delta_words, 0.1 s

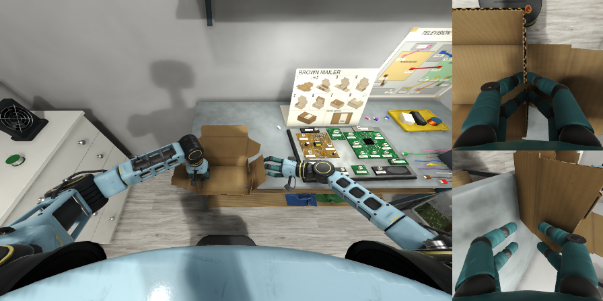R 173 599 313, -80 49 36, -52 -86 2, 31, tips 19 -24 132, 19 24 131, -19 24 131, -19 -24 131. L -115 629 284, 0 100 0, -100 0 2, 0, tips 18 4 130, 19 -9 131, -19 -6 131, -19 6 131. Base. Head 0 56. Camera 667, 0 83 56, 100 0 0

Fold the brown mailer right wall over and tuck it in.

R left 27 up 11 away 1 tipaway 1 cw 2 tipleft 4 open 1t500500500i500501500m500500500r500500500 L right 0 tipaway 0t500480488i500532479m500532478r500467477 B500500500 E499500
